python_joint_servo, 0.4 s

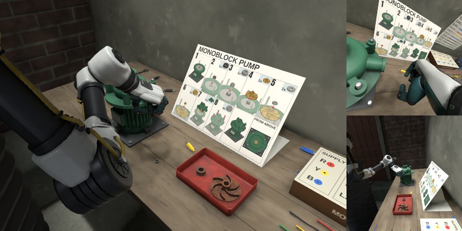R joints -12 29 114 -9 -93 91, 340 -442 154, 13 3 -99, 16 -99 0, 13, tips 18 27 107, 17 66 108, 6 44 74, -10 40 66, -21 39 59. Torso joints 443. Base. Camera -315 -439 592, 82 -9 -57, -12 -99 -1
arm.servo_j([-0.205, 0.499, 1.997, -0.156, -1.626, 1.586])
arm.gripper.move(0.013)
arm.move_thumb(0.018, 0.027, 0.107)
arm.move_index(0.017, 0.066, 0.108)
arm.move_middle(0.006, 0.044, 0.074)
arm.move_ring(-0.010, 0.040, 0.066)
arm.move_little(-0.021, 0.039, 0.059)
torso.move(0.443)
base.move(0.000, 0.000, 0.000)

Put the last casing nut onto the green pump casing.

arm.servo_j([-0.394, 0.438, 1.880, -0.269, -1.413, 1.831])
arm.gripper.move(0.012)
arm.move_thumb(0.017, 0.028, 0.107)
arm.move_ring(-0.010, 0.040, 0.065)
arm.move_little(-0.022, 0.039, 0.060)
